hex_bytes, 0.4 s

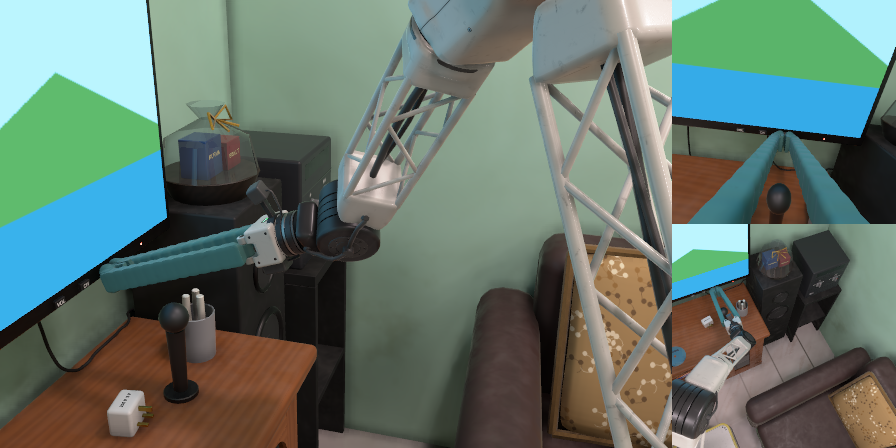R -350 469 961, -90 34 27, 28 0 96, 0. Camera 1387, 0 37 93, 100 -1 0

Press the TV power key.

7A176F6F08028007FFFF9
